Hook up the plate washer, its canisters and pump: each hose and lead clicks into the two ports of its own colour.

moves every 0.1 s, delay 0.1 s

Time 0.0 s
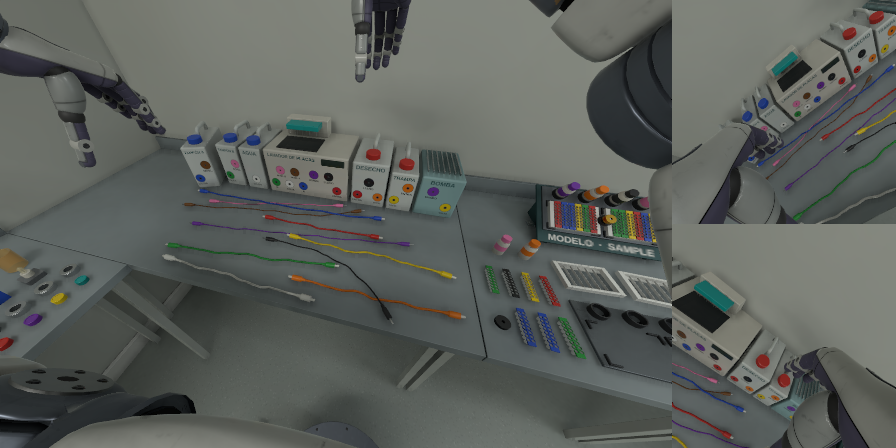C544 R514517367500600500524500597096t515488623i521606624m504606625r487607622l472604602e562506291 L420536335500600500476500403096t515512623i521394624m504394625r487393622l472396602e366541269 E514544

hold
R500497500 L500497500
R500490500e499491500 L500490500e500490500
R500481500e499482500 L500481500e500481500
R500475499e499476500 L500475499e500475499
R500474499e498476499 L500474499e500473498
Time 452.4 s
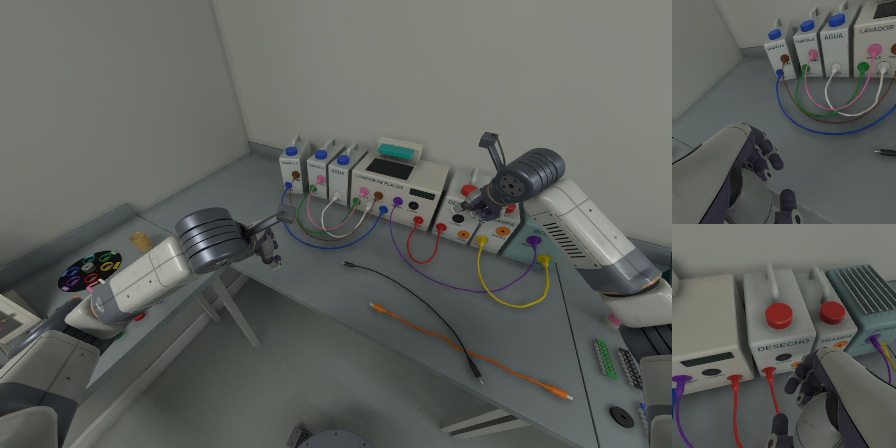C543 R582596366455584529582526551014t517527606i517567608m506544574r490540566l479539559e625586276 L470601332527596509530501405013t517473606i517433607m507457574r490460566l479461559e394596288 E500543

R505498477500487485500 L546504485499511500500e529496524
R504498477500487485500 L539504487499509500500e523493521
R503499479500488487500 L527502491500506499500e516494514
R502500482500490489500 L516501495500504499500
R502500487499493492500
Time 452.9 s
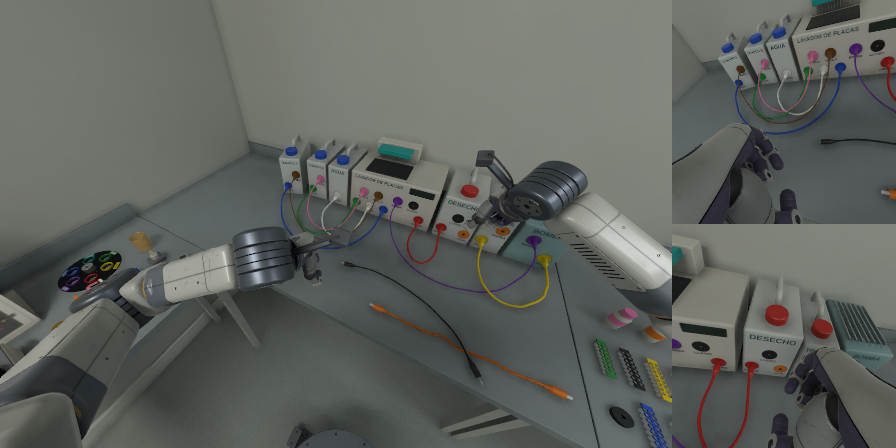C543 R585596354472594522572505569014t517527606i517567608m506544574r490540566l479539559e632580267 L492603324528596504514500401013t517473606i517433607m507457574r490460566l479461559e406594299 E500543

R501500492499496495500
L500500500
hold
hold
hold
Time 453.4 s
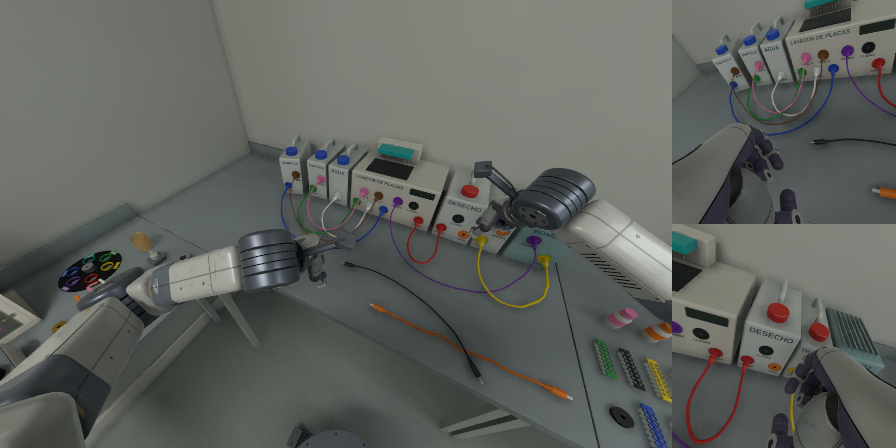C543 R586596350478596519567500574014t517527606i517567608m506544574r490540566l479539559e634578264 L494604324529596504512500401013t517473606i517433607m507457574r490460566l479461559e408594300 E500543

B499499498
B496494490
B493485477
B488476463
B484468450
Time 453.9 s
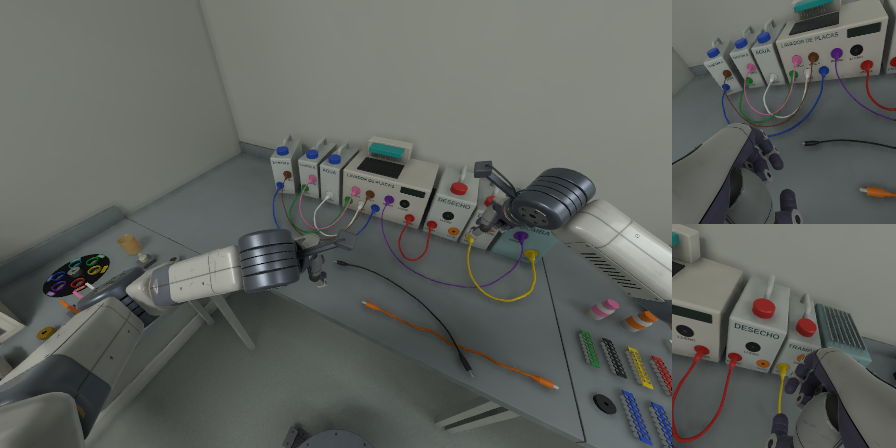C543 R587596350479596519567500574014t517527606i517567608m506544574r490540566l479539559e633578266 L494604324530595503512500401013t517473606i517433607m507457574r490460566l479461559e407594299 E500543

B482460439
B481454432
B482449427
B484445423
B487445424
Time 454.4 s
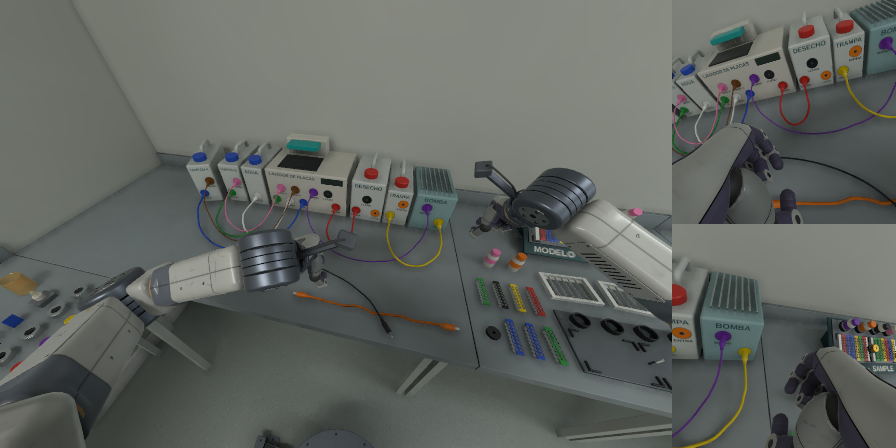C543 R586596350478596519567500574014t517527606i517567608m506544574r490540566l479539559e630578268 L494604324529596503512500401013t517473606i517433607m507457574r490460566l479461559e403594298 E500543

B491446425
B494450430
B497456438
B500464448
B501473461
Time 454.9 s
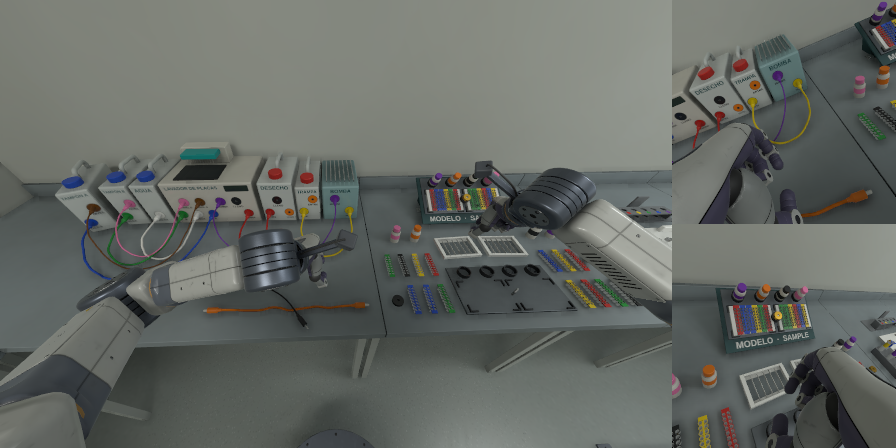C543 R586596350478596519567501574014t517527606i517567608m506544574r490540566l479539559e630578266 L493604324529596503512500401013t517473606i517433607m507457574r490460566l479461559e403594298 E500543

B501482474
B501492488
hold
hold
hold
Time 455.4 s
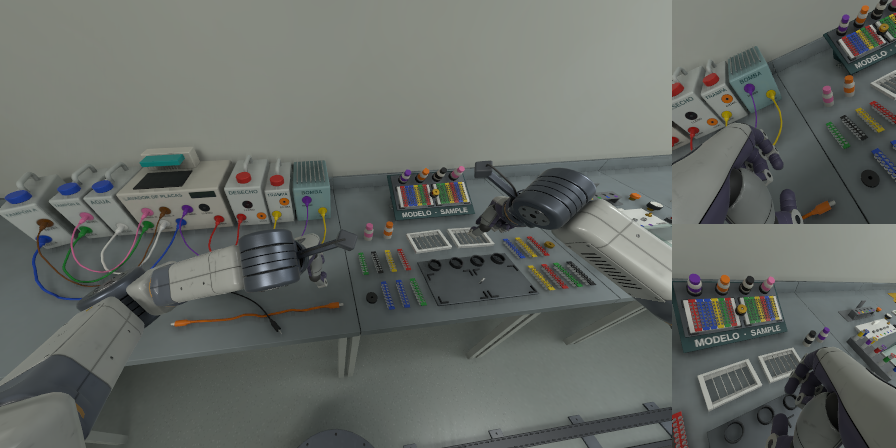C543 R586596350478596519567501574014t517527606i517567608m506544574r490540566l479539559e634578264 L494604324529596504513500401013t517473606i517433607m507457574r490460566l479461559e408594300 E500543

hold
hold
L501506500
L500513500
L501523500
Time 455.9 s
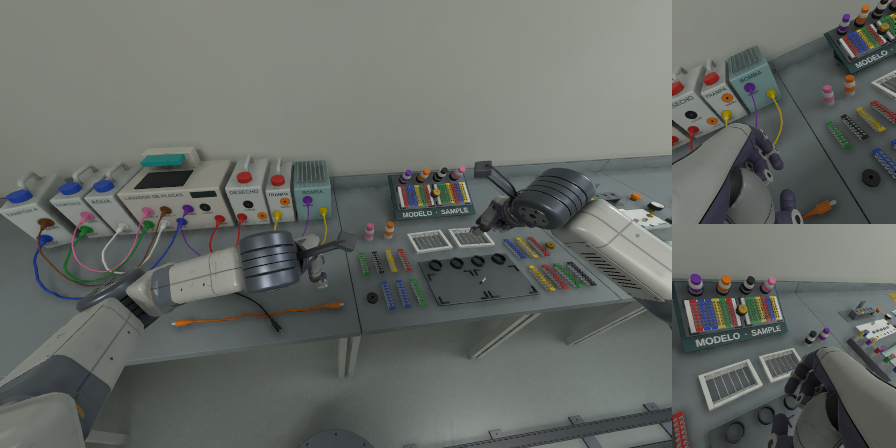C543 R586596350478596519567500574014t517527606i517567608m506544574r490540566l479539559e633578264 L494605324529596503512500401013t517473606i517433607m507457574r490460566l479461559e407594300 E500543

L502532500
L502541500
L501547499e490517480
L501546499e491514482
L500540499
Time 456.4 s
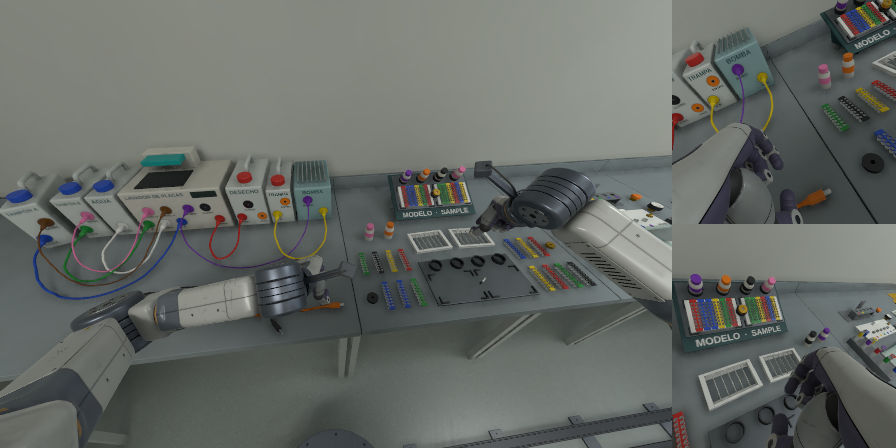C543 R586596350478596519567500574014t517527606i517567608m506544574r490540566l479539559e633578264 L495624324529596503512500401013t517473606i517433607m507457574r490460566l479461559e404602292 E500543

L500527500
L500518500
L500509500
hold
hold
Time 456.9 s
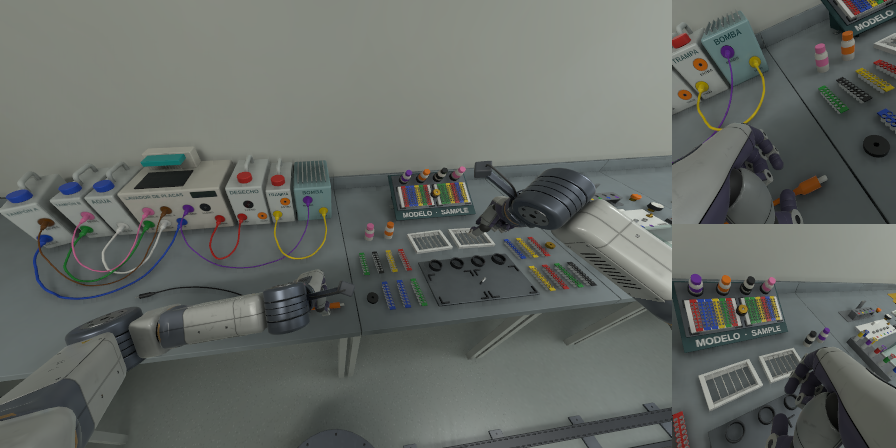C543 R586596350478596519567500574014t517527606i517567608m506544574r490540566l479539559e633578264 L495635323529596503512500401013t517473606i517433607m507457574r490460566l479461559e402606287 E500543

hold
hold
hold
L500499501
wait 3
L502504500t500497499i500502499
L505509500t501488495i502511495m500500498r500500498l500500498
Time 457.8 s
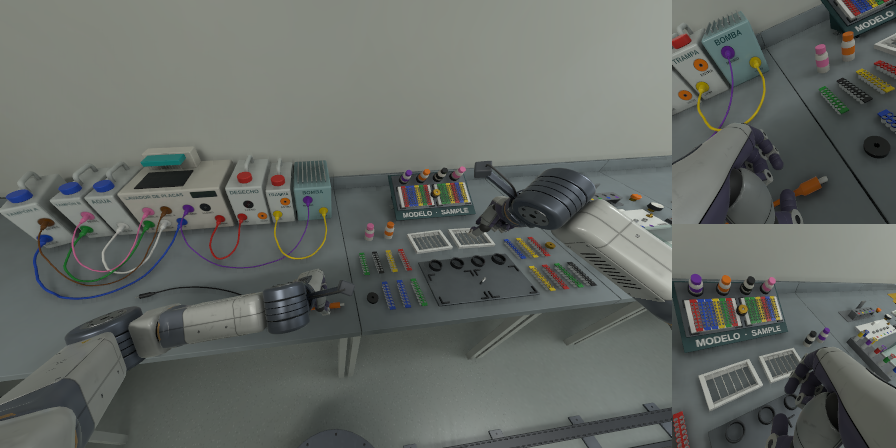C543 R586596350478596519567500574014t517527606i517567608m506544574r490540566l479539559e634578264 L495634324529596504512500401013t517473606i517433607m507457574r490460566l479461559e402606287 E500543

L508516500t500496499i501504499m499500500r499500500l501500500
L509521500t501487495i502512495m500500498r500500498l500500498
L507521500t500502502i500500502m500500501r500500501l500500501
L505519500t501493498i502509497m500500498r500500498l500500499
L503513500t499508504i498493504m500500502r500500502l500500502e502503499
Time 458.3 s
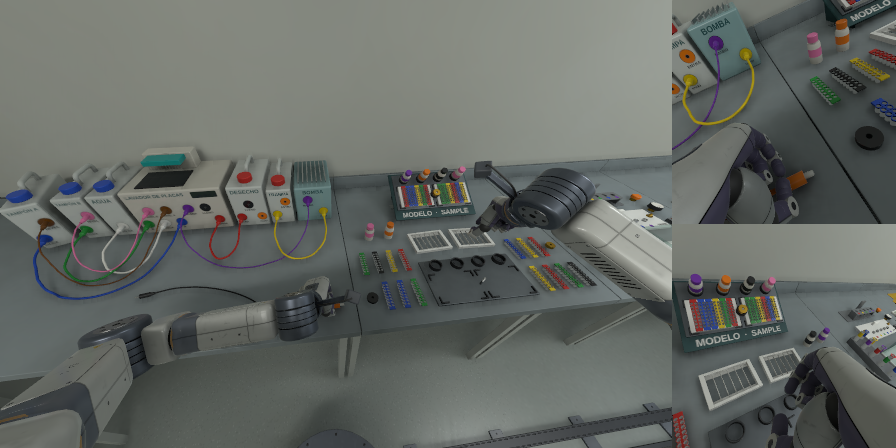C543 R586596350478596519567500574014t517527606i517567608m506544574r490540566l479539559e633578264 L498643324529596503512500401000t518463603i519443604m506457573r490460565l479461558e405610285 E500543

L501508500r500500501e501501500
L500507500t499510505i498490505l500500501
Lt500505502i498490506
Lt500501501i498491507
Lt500499500i497492507
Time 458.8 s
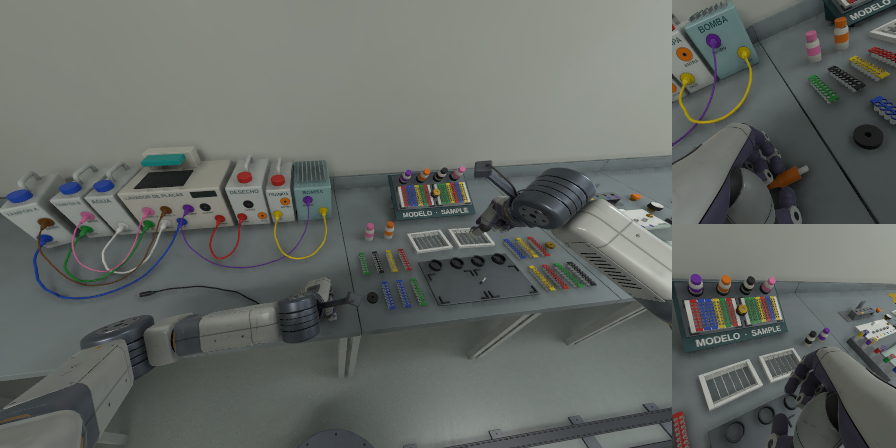C543 R586596350478596519567500574014t517527606i517567608m506544574r490540566l479539559e633578264 L499644324529596504513501401008t518470607i518437606m506457574r490460566l478461560e406610285 E500543

Li499499501
Li500502500
Li500503499
hold
Li500502499
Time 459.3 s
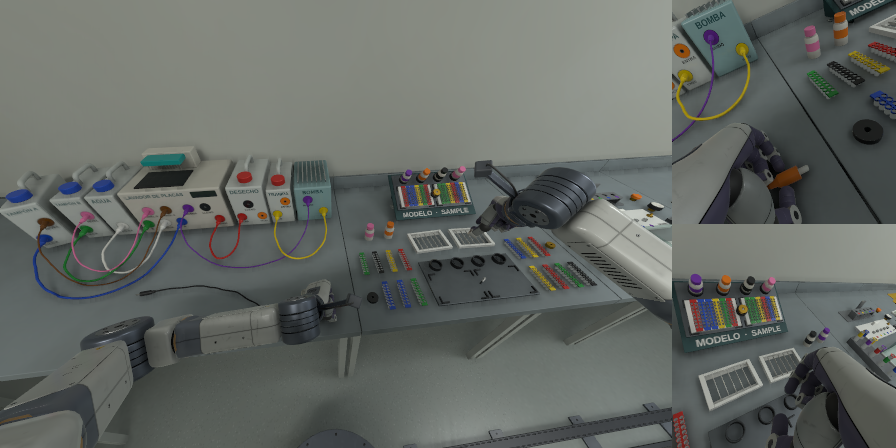C543 R586596350478596519567500574014t517527606i517567608m506544574r490540566l479539559e633578264 L499646324529596504512500401008t518469607i517436609m506457574r490460566l478461560e406610285 E500543

hold
hold
hold
hold
hold
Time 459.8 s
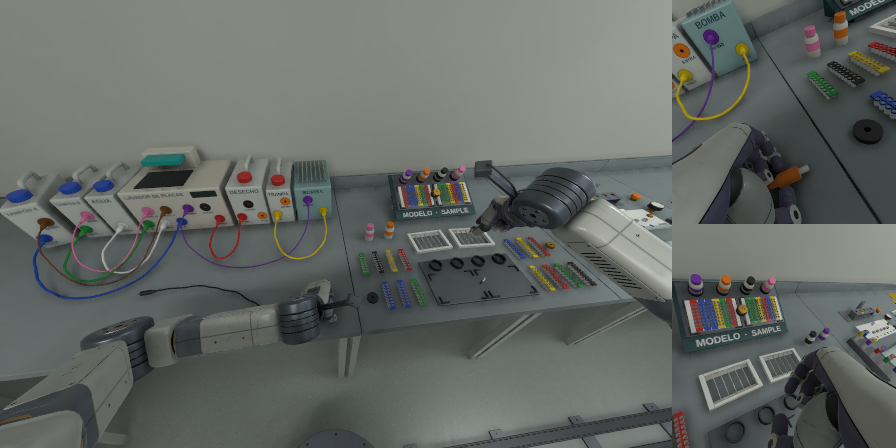C543 R586596350478596519567500574014t517527606i517567608m506544574r490540566l479539559e633578264 L499646324529596503512500401007t517469607i518437608m506457574r490460566l478461560e406610285 E500543

hold
L500498500
L500497500
hold
hold
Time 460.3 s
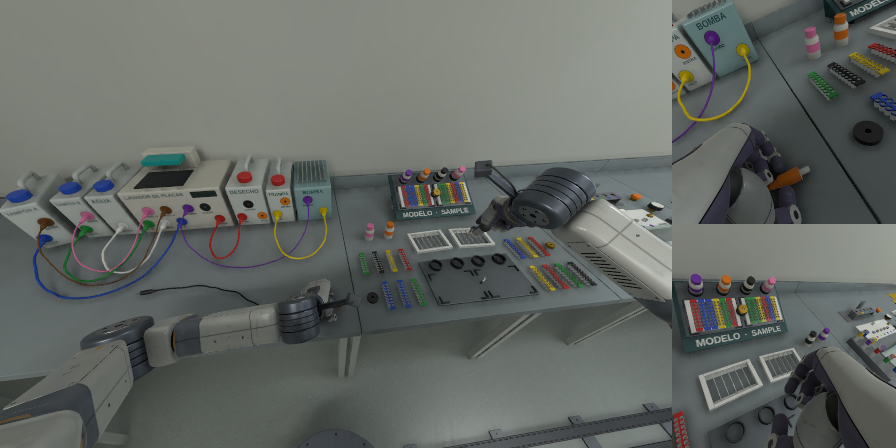C543 R586596350478596519567500574014t517527606i517567608m506544574r490540566l479539559e633578264 L499645324529596504513500401007t517469607i518437608m506457574r490460566l478461560e405610285 E500543

hold
hold
hold
Lt500499500i500503500
Lt500496500i501506500
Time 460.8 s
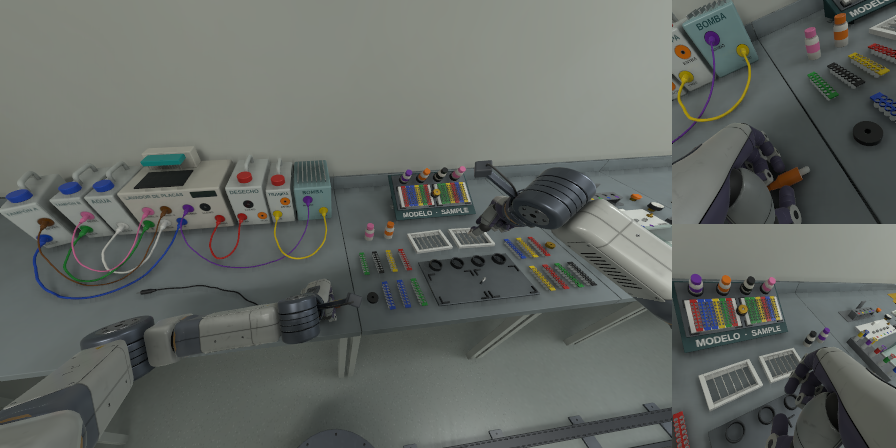C543 R586596350478596519567500574014t517527606i517567608m506544574r490540566l479539559e633578264 L499645324529596504512500401007t517469607i518437608m506457574r490460566l478461560e406610285 E500543

hold
Lt500496500i501506500
Lt500500499i500503498
L500500500t502487492i503514491m500500498r500500498l501500498
Lt504475482i506523481m500500497r500500497
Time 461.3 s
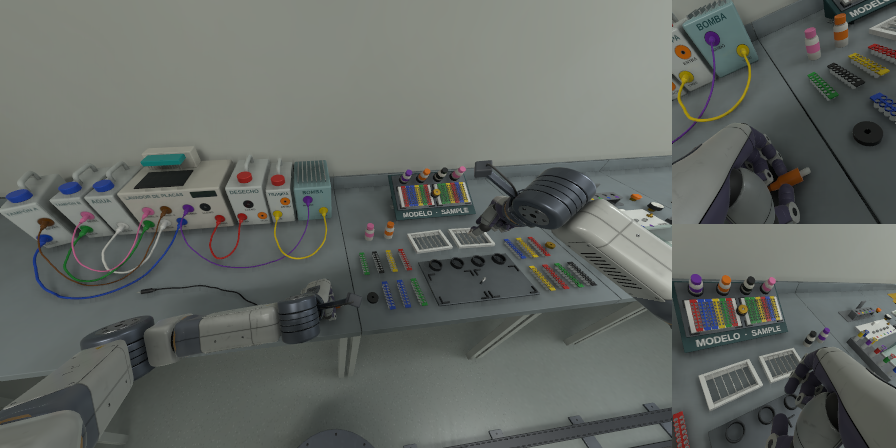C543 R586596350478596519567500574014t517527606i517567608m506544574r490540566l479539559e633578264 L499645324529596504512500401002t517467607i518442608m506457574r490460566l478461559e406610285 E500543

Lt505470477i507527476m500500497l501500497
Li507526477m500500497r500500497
Lt503473481i506526480m500500497r500500497l501500497
L500501500t502477485i505523483m500500497r500500497
L500502500t501482488i504520486m500500497r500500497l500500498
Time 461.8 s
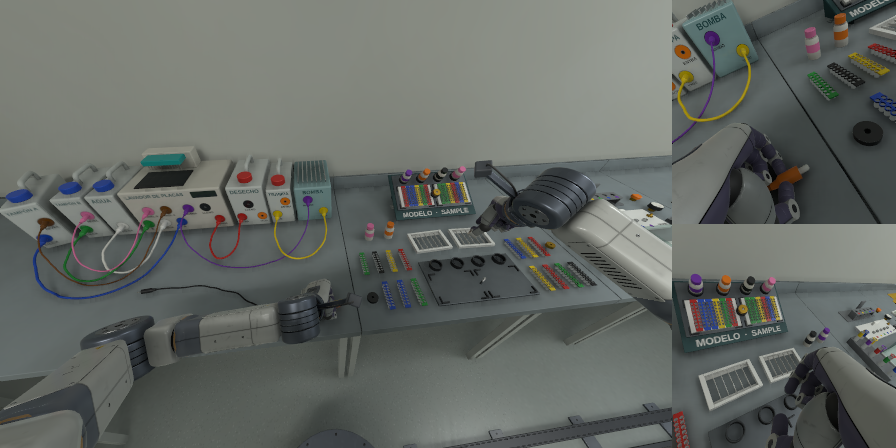C543 R586596350478596519567500574014t517527606i517567608m506544574r490540566l479539559e634578264 L499645324529596504512500401001t518465606i518442609m507457569r490460561l479461555e406610285 E500543

L500502500t501486491i504517489m500500497r500500497l500500498
Lm500500497l500500498
Lm500500497r500499497l500499498
L499497500500499500500
L499490501500498500500t501483490i504518488m500499498l500499499
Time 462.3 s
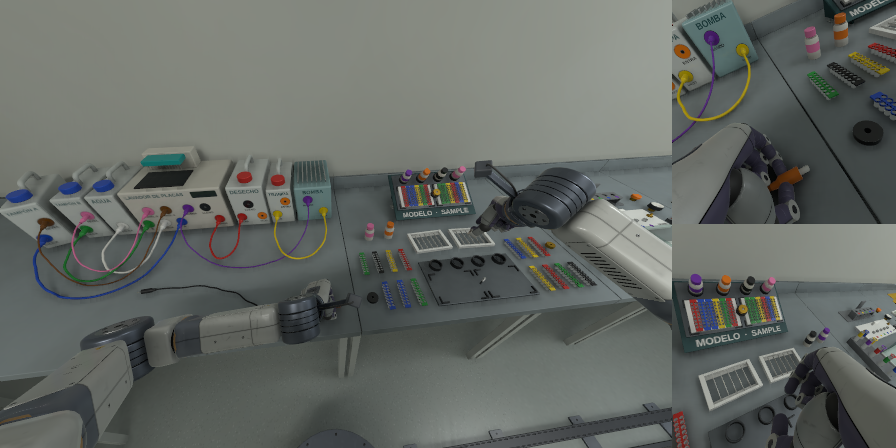C543 R586596350478596519567500574014t517527606i517567608m506544574r490540566l479539559e633578264 L499645324529596504513500401001t518466606i518442608m507457565r491460557l479460552e405610285 E500543

L497481503499495500500t501482489i504519487r499498499l500499499
L495474505498491500500i504518488m500499499e506494511
L491471509496487500500t501485491i504516490m500499499l500499499
L486470513495485499500i503516490r500499500
L481474518495483499500
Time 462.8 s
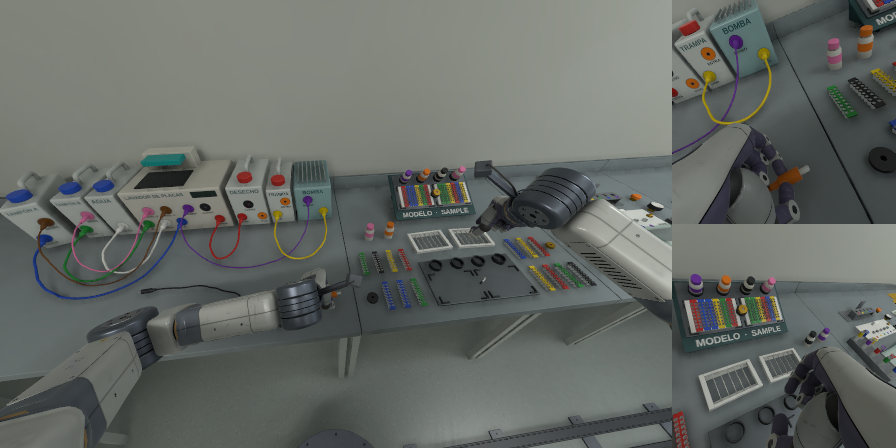C543 R586596350478596519567500574014t517527606i517567608m506544574r490540566l479539559e633578264 L496634326529596504527496404002t518466606i518442608m507455563r490458556l478459551e408608289 E500543

L476480522495481499500
L472487526495480499500
L470493527495481498500e493493502
L468497528495481498500
L468499529495481497500
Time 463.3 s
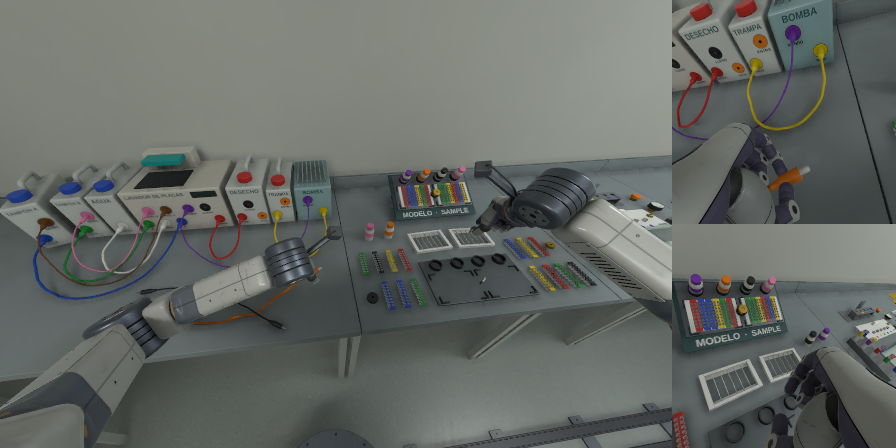C543 R586596350478596519567500574014t517527606i517567608m506544574r490540566l479539559e633578264 L483627338530595505556487418002t518466606i519442609m507455562r490457556l478458551e408606291 E500543

L468500529496481497500
L468500529496480497500
L468500528496481497500
L469500528497481497500
L468500528497481497500e497494503
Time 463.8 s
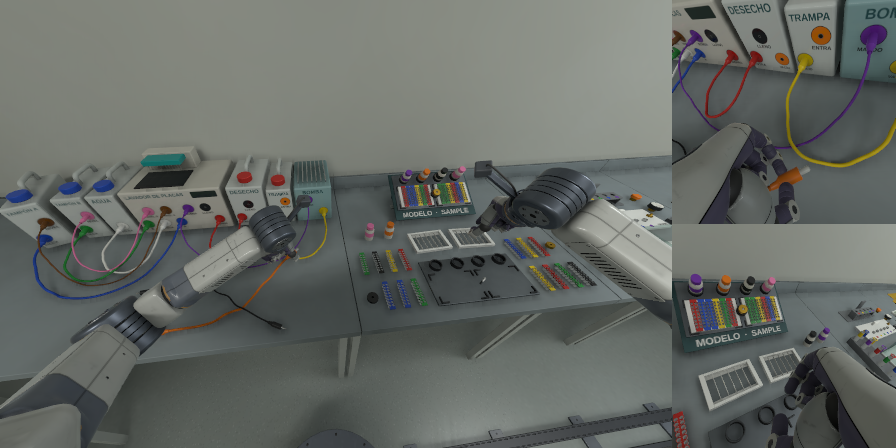C543 R586596350478596519567500574014t517527606i517567608m506544574r490540566l479539559e633578264 L467627353534594508578477442002t518466606i519442609m507455562r490457556l478458551e405604291 E500543

L469500528497481496500e498493504
L469500528498481495500
L469501528498481495500
L469501528498481496500
L469502528498481496500
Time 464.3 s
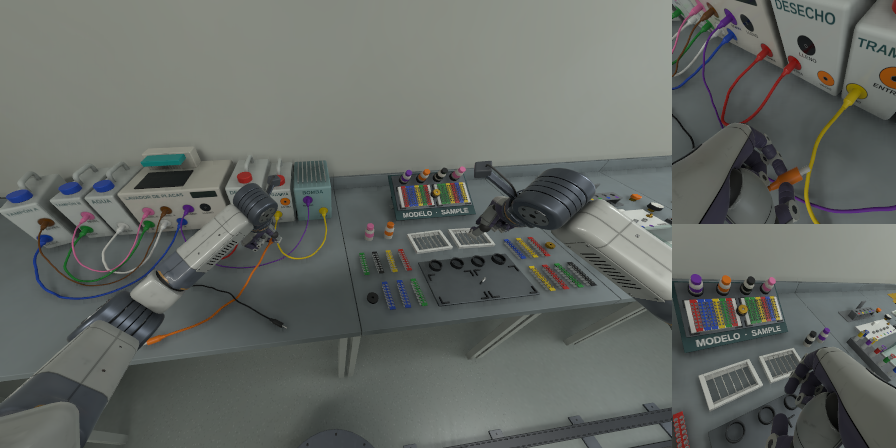C543 R586596350478596519567500574014t517527606i517567608m506544574r490540566l479539559e634578264 L451627367537592516591468472002t518466606i519442609m507455562r490457556l478458551e405602292 E500543

L472507527499481495500
L475512526499481495500
L481516522499483496500t501483490i504518488
L486517518500485496500t501480487i504521485
L491517512500488497500t502478486i505522483
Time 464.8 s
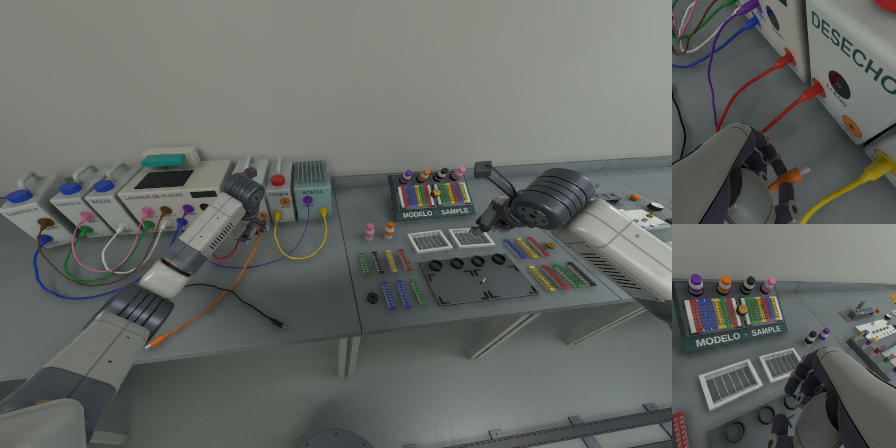C543 R586596350478596519567500574014t517527606i517567608m506544574r490540566l479539559e634578264 L439632380538589525592460502002t518466606i518442608m507455562r490457556l478458551e408600296 E500543

L496513508500492498500t501481488i504520486r500499499
L498508504500495499500t500485491i503516489l500499500
hold
hold
Lt501485492
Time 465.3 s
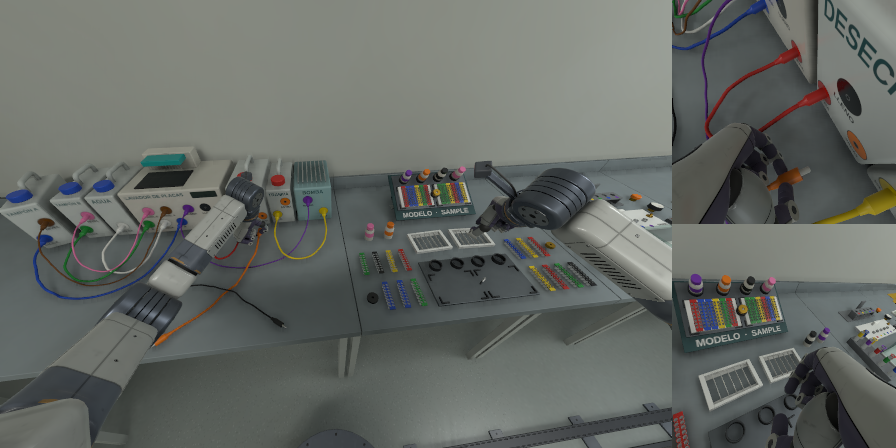C543 R586596350478596519567500574014t517527606i517567608m506544574r490540566l479539559e633578264 L437637383538588529590458512002t518466606i519442609m507455562r490457555l478458550e411601297 E500543

hold
hold
hold
hold
hold
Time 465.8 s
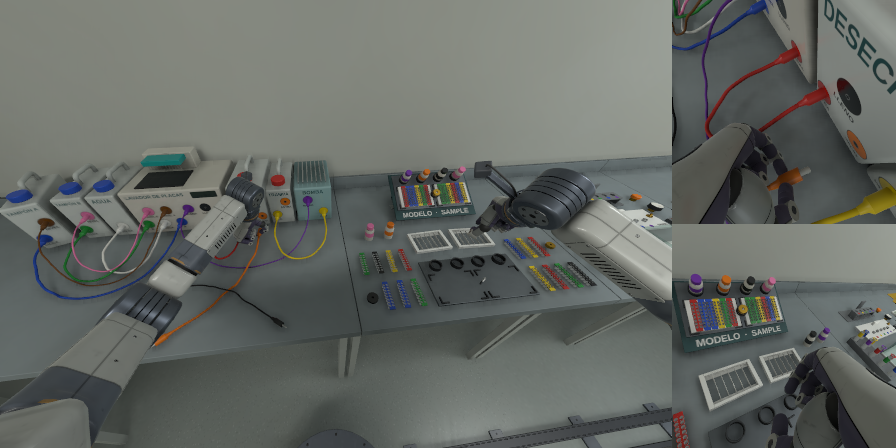C543 R586596350478596519567500574014t517527606i517567608m506544574r490540566l479539559e634578264 L437637383538588529590458511002t518466606i519442609m507455562r490457555l478458550e411601297 E500543

L499499505
L499499511
L498498519e507487513
L496498524
L496497527500500500500
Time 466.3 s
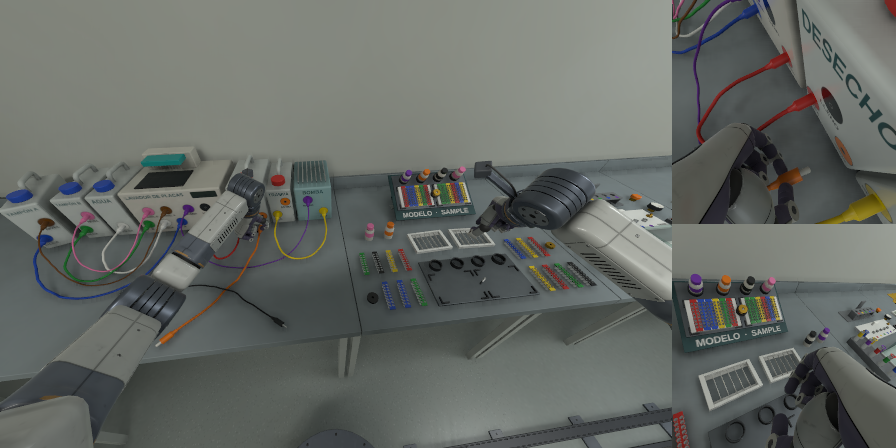C543 R586596350478596519567500574014t517527606i517567608m506544574r490540566l479539559e633578264 L436636388538588529590458511002t518466606i519442609m507455562r490457555l478458550e413599299 E500543

L497499524t502482489i503519486
L498499519499500500500t503479487i504521484
L499499513499499500500t503476484i505524481
L500499509
L499500505t502479487i504521484m500500499
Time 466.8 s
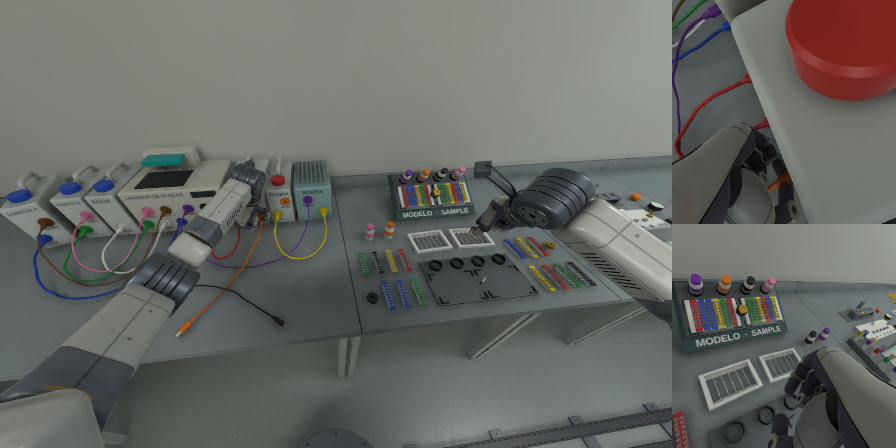C543 R586596350478596519567500574014t517527606i517567608m506544574r490540566l479539559e633578264 L435636398538588528590458512002t518466606i518442608m507455562r490457555l478458550e420591307 E500543

Lt502482489i504519486
Lt503479487i505521484
Lt504476484i505524481m500500501
Lt505474482i506526478
Lt506471479i507528475
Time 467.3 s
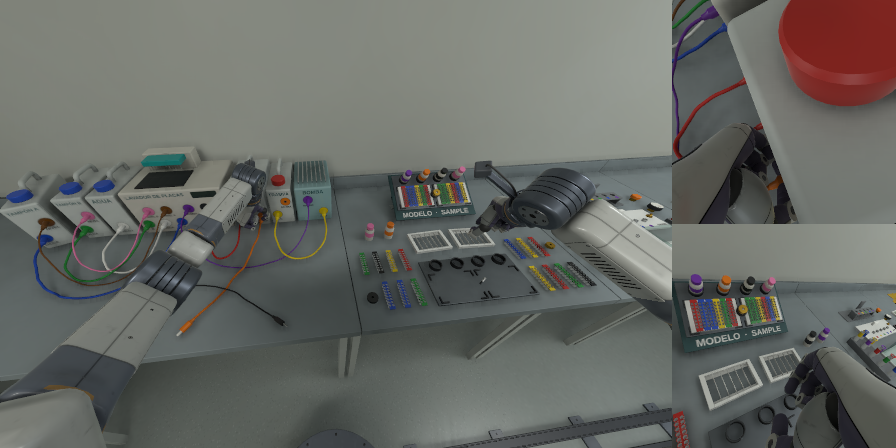C543 R586596350478596519567500574014t517527606i517567608m506544574r490540566l479539559e633578264 L435636399538588528590458513002t516465606i518442609m507455562r490457555l478458550e421591308 E500543

Lt506470477i508529473
L500499502500499500500
L500499504500499504500
L500499506499499510500
L501499507498498516500
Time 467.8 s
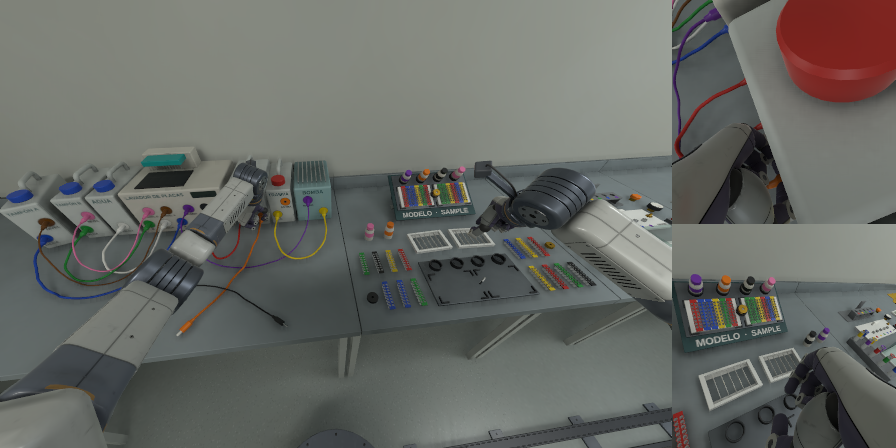C543 R586596350478596519567500574014t517527606i517567608m506544574r490540566l479539559e634578264 L435636399534590528591461513001t516464606i518441609m506455563r490457555l478458550e422590308 E500543

L501499507497496519500
L501499506498496513500
L500499506500496499500t507473479i508531472
L499499505501496487500
L497499506501498481500
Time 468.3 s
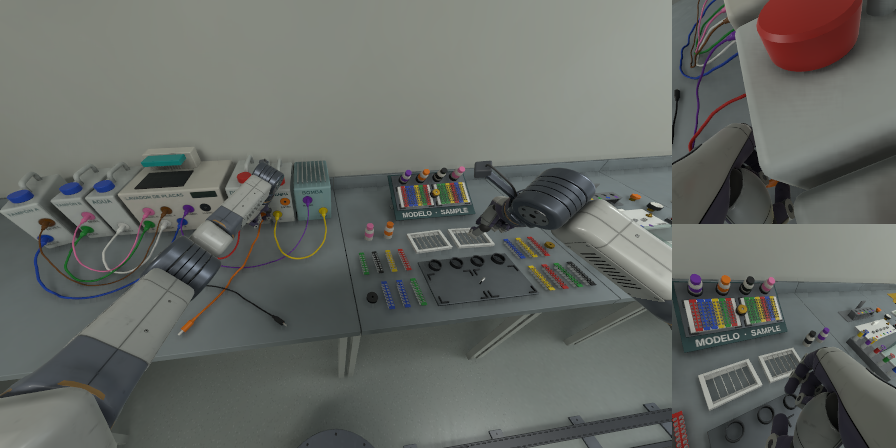C543 R586596350478596519567500574014t517527606i517567608m506544574r490540566l479539559e633578265 L435635400519595526595475520000t515463606i518440609m506455563r490457555l478458550e430586313 E500543

L497500506501499480500
L497500505502500480500
L498500505502500487500
L499499506501500501500
L500499507499500513500
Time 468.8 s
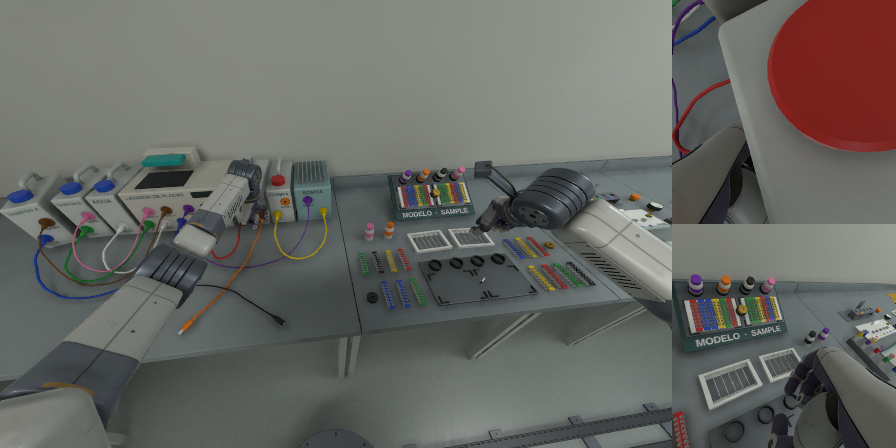C543 R586596350478596519567500574014t517527606i517567608m506544574r490540566l479539559e634578265 L435635401544585528584450520000t515463606i518440609m506455563r490457555l478458550e424588310 E500543

L501499507498500519500
L501499506499500520500
L500500506499500520500
L500500507
L499499507500500499500
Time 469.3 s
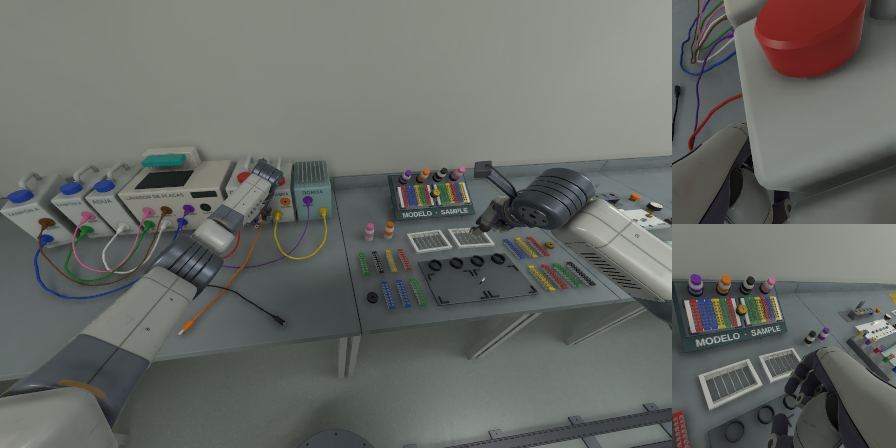C543 R586596350478596519567500574014t517527606i517567608m506544574r490540566l479539559e633578265 L435636401516595526595478522000t514462605i518440609m506455563r490457555l478458550e432586313 E500543

L498499506502500487500t508473478i508531473
L496499506502500481500
L495499505502500480500
L495499505502500481500
L496500505502500487500
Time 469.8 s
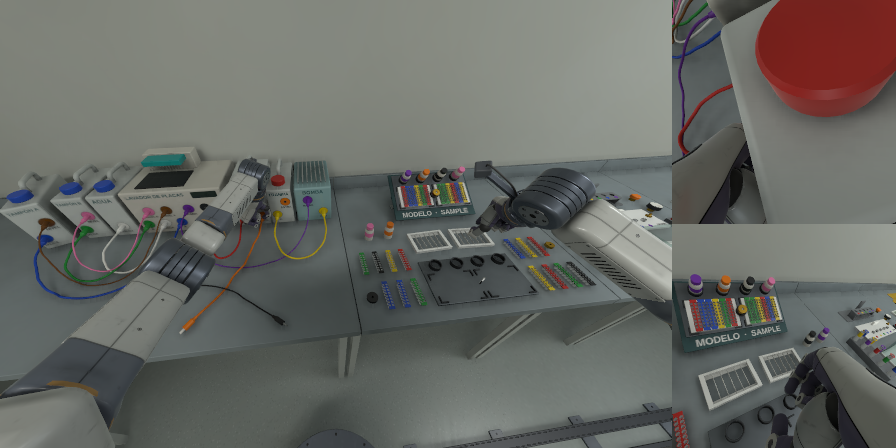C543 R586596350478596519567500574014t517527606i517567608m506544574r490540566l479539559e633578265 L436635402537589528588456521000t514463606i518440609m506455563r490457555l478458550e428587312 E500543

L497499505500500501500
L498499506499500513500
L498499506498500519500
L498499506499500520500
L499500506499500520500
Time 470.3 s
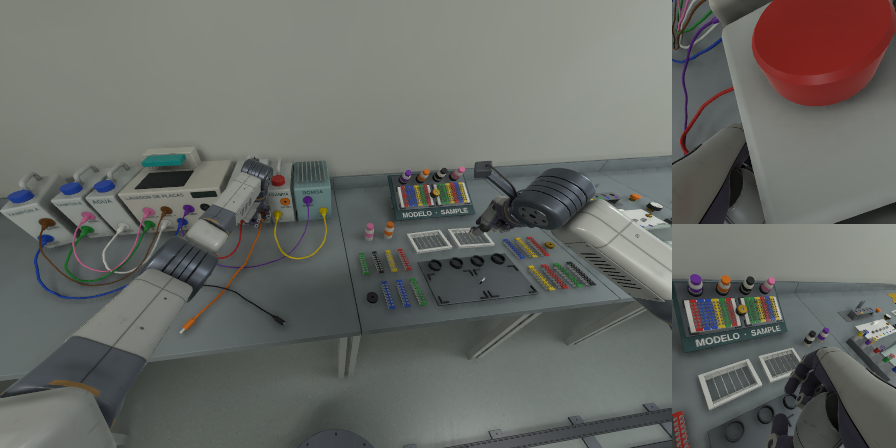C543 R586596350478596519567500574014t517527606i517567608m506544574r490540566l479539559e633578265 L435635402528592527592466521000t514462605i518439609m506455563r490457555l478458550e429586313 E500543

L498500506499500513500
L497499506500500499500
L496499506502500487500
L496499506502500481500
L496499506502500480500
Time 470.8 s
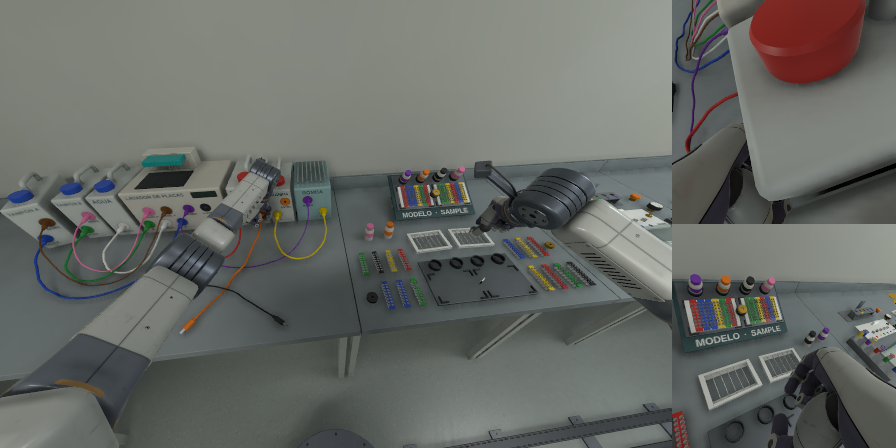C543 R586596350478596519567500574014t517527606i517567608m506544574r490540566l479539559e633578265 L435635402525593527593469521000t514462605i518439609m506455563r490457555l478458550e432585314 E500543

L496500506502500480500
L497499506502500487500
L498499506501500501500
L499499507500500510500
hold
